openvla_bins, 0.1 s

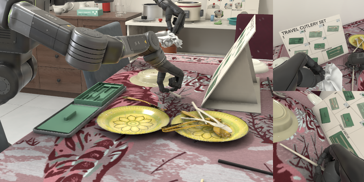R 122 9 1322, 1 95 32, 91 -14 39, 0, tips 17 37 106, 19 54 108, 6 45 65, -10 42 57, -22 41 52. L 146 -235 1453, -13 99 -9, -94 -10 32, 0, tips 18 -42 125, 26 -51 126, 8 -48 126, -10 -43 56, -22 -42 51. Base. Camera 1197, -1 -95 -32

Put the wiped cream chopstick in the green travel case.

127 121 126 128 127 128 0 128 128 128 128 128 128 128 128 128 128 128 128 128 128 128 128 128 128 128 128 128 0 128 128 128 128 128 128 128 128 128 128 128 128 128 128 128 128 128 128
